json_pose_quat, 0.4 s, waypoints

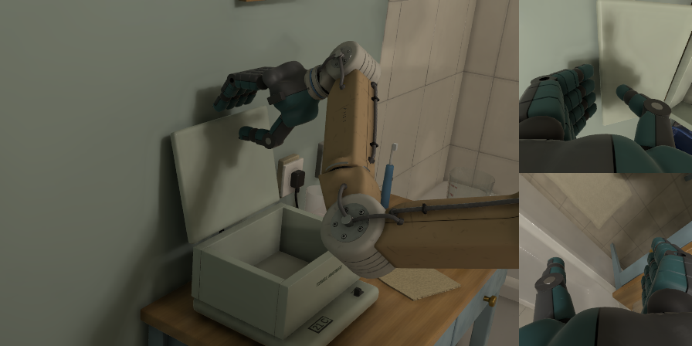R 662 -242 891, -1 0 -100, 0 100 0, 156, tips 0 -96 181, 43 93 184, 14 93 184, -14 93 184, -43 93 184. L 690 615 1139, 61 61 -51, -36 -36 -86, 40, tips 0 35 180, 43 -31 183, 14 -31 183, -14 -31 183, -43 -31 183. Camera -551 811 1500, 92 -18 -36, -16 -98 7
{"right": {"position": [0.662, -0.242, 0.891], "rotation": [0.006, 0.000, -1.000, 0.002], "gripper": 0.156, "thumb": [0.000, -0.096, 0.181], "index": [0.043, 0.093, 0.184], "middle": [0.014, 0.093, 0.184], "ring": [-0.014, 0.093, 0.184], "little": [-0.043, 0.093, 0.184]}, "left": {"position": [0.690, 0.615, 1.139], "rotation": [0.457, -0.802, 0.334, -0.188], "gripper": 0.040, "thumb": [0.000, 0.035, 0.180], "index": [0.043, -0.031, 0.183], "middle": [0.014, -0.031, 0.183], "ring": [-0.014, -0.031, 0.183], "little": [-0.043, -0.031, 0.183]}}

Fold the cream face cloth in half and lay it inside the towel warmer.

{"right": {"rotation": [0.006, 0.000, -1.000, 0.001]}, "left": {"position": [0.685, 0.610, 1.139], "gripper": 0.042, "thumb": [0.000, 0.037, 0.180], "index": [0.043, -0.034, 0.183], "middle": [0.014, -0.034, 0.183], "ring": [-0.014, -0.034, 0.183], "little": [-0.043, -0.034, 0.183]}}
